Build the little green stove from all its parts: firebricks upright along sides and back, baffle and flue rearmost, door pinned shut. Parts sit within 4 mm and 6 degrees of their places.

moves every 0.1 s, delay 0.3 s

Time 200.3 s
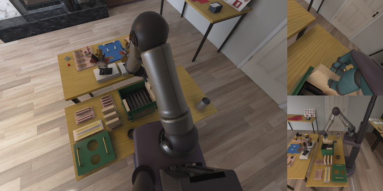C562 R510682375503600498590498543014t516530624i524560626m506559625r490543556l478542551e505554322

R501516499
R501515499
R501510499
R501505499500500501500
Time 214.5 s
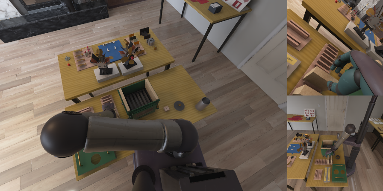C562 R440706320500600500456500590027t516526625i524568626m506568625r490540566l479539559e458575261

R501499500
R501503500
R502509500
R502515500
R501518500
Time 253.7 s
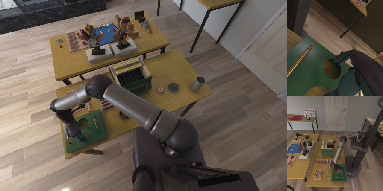C562 R403704287500600500541500409085t515497624i524597625m507597625r490540566l479539560e460602310

R502512499
R502518498
R503519497
R505513492
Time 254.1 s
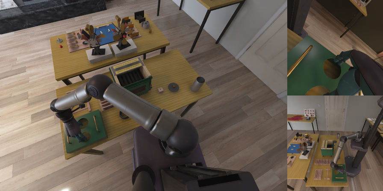C562 R403704287500600500541500409085t515497624i524597625m507597625r490540566l479539560e460602310

R508508486
R510502480
R511502476
R512502473m500509500
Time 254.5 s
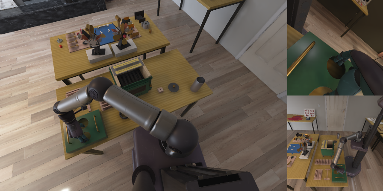C562 R403709286500600500541500409083t515497624i524597625m507594625r490540566l479539560e460606310

R511502475i500503500m500511500
R508502483m500511500
Rm499510499
Ri500499500m500509499
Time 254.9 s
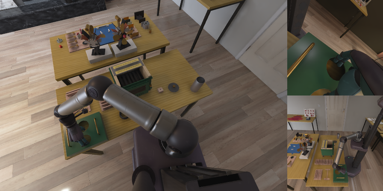C562 R406709280500600499541499409082t515497624i524596625m506591625r490540566l479539560e460604309

hold
hold
hold
R502500497
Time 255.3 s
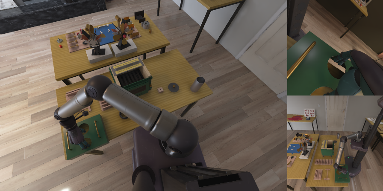C562 R407710277500600499541499409085t515497624i523597625m506597625r490540566l479539560e460602309

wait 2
R502501499501503500500
R502501501501507500500m499504500
R502502503500512500500
R501503505500516501500m499502500
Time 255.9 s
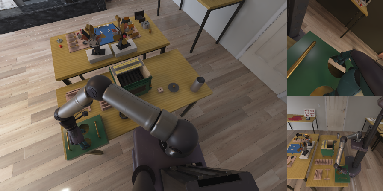C562 R407710277500600500540500408086t515497624i523596625m507599625r490540566l479539560e460602309

R500503506501518501500
R499503507501518501500m499499500e507494509
R499502507501518500500m500498500e506493507
R500501507500519500500m500497500
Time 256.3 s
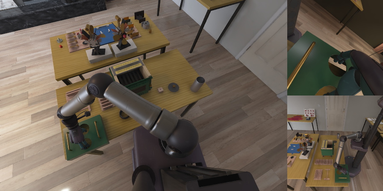C562 R407711278500600499527499404087t515497624i523596625m506601625r490540566l479539560e462601312

R500501506500521500500m500497500
R500500503500525500500
R500500500500530500500
R499499499500533500500
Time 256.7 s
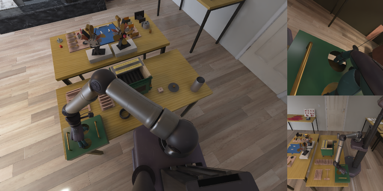C562 R407711280500600500510500400086t515497624i523596625m506599625r490540566l479539560e464599314

R497498498500536501500
R496498498500538501500t506499501m497501500
R496498498500540500500t512498501m494503500
R498498499500540500500t516496501m493504500
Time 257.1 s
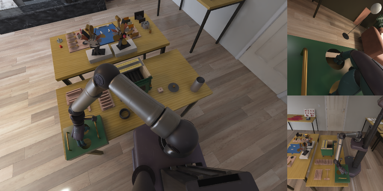C562 R407712281500600500480500402083t507498623i524596625m511595625r490540566l479539560e467596318

R498497500500541500500t520495501m491504500
R498497500500541500500t522494501m491505500
R498497499500541500500t523494500m491505500
R497496500500540500500t522493500
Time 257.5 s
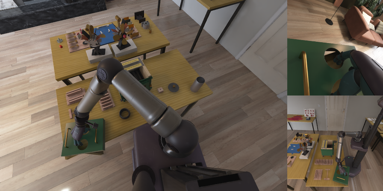C562 R405712280500600500446500416079t503501624i524596625m511594625r490540566l479539560e471592321

R497496501501540501500t521493499m492505500
R497496501501540501500m492506499
R497496501501540500500t515493498e501504502
R497497502500540500500t514492498m493506499e498507500
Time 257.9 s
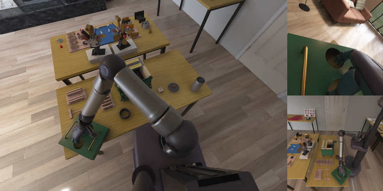C562 R404711280500600500415500448081t516499625i524596625m507595626r490540566l479539560e474589323

R498498502500540499500m493506499
R498498503500540499500t513491498m493507499
R498498503501540499500e488508490
R498498503501540499500t513491497
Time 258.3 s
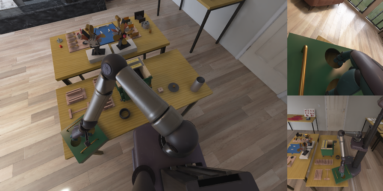C562 R403710280499600500402499479082t517499625i524596625m506595626r490540566l479539560e474590325

R498499503500540499500t513491497
R499499503500539500500t514490497m493508499
R499499502500531500500
R500499501500518500500m493509499
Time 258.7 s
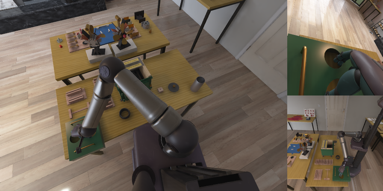C562 R402709282500600500402500518082t515499625i524596625m506595625r490540566l479539560e472592323

R501500500500505500500t516489498
R501500499500495500500t517489498m494510499
R502495499500492500500
R502488498500492500500t514489497m495511498
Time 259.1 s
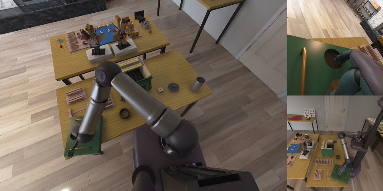C562 R402709282500600500410500543082t513498624i524596625m506595626r490540566l479539560e469594320

R501481498500494500500
R501474498t508489497e507479499
R501473499e507479499
R502479499t503488496m500502500e505484499
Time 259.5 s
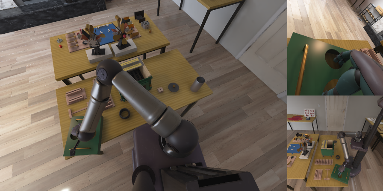C562 R402708282500600500406500535085t522498625i524596625m503599625r490540566l479539560e470593320

Rt493501500i500498500m504496501e502491498
Rt491512501i500494501m505490502r500500498l500500498
Rt493521501i500491501m504486501r500500497l501500497
Rt495498500i500503500m502497501r500500501l500500501
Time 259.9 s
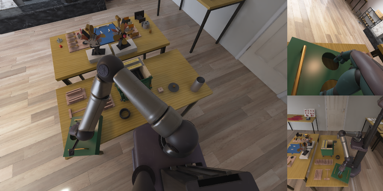C562 R402703282498600501406498533089t524496624i523596625m502604624r490540566l479539560e472588321

Rm501501500l500500502
Rr500500502
hold
R501500500
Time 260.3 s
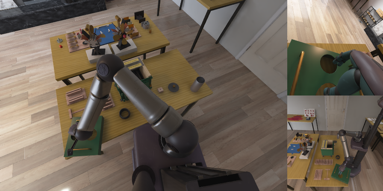C562 R402701282499600500406499533074t516505626i524593626m506595626r490540565l479539559e472587320

hold
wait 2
R505496493502498504500t500505500i500494500m500493500
R509493484504496509500t500510500i500489500m500488500
R516491468506493517500i500489500m500488500
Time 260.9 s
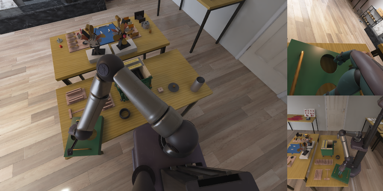C562 R402702282500600500406500533085t515497625i524597626m506596625r490540566l479539560e472587320

R521490456507490523500t500508500i500490500m500488500e493525503
R527490451507488529500t500508500i500489500m500488500e490537503
R530491455507486533500t500508500i500489500m500488500
R531493472506485536500t500508500i500488500m500488500
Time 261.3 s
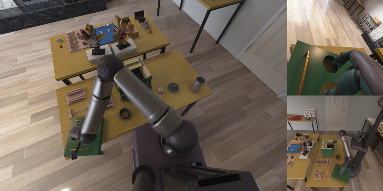C562 R404700277490599504405489529064t515506625i523586626m506584626r490540566l479539560e472588321

R530496493505485537500t500508500i500494500m500494500
R527499520503485537500t500510500i500493500m500495500
R524503540502485537500t500504499i500498499m500499499
R520507550501486533500t501505499i500494499m500496499r500500499l500500499
